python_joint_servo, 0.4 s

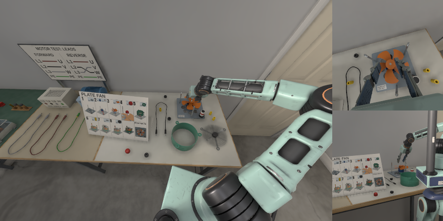R joints 42 68 79 118 -109 54 -108, 589 151 145, 54 16 -83, 28 -96 0, 50. Torso joints 443. Base. Camera -9 158 710, 59 19 -79, 30 -95 0
arm.servo_j([0.731, 1.178, 1.377, 2.066, -1.899, 0.949, -1.885])
arm.gripper.move(0.050)
torso.move(0.443)
base.move(0.000, 0.000, 0.000)

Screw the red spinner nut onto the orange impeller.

arm.servo_j([0.756, 1.064, 1.542, 2.246, -1.650, 1.039, -1.897])
arm.gripper.move(0.047)
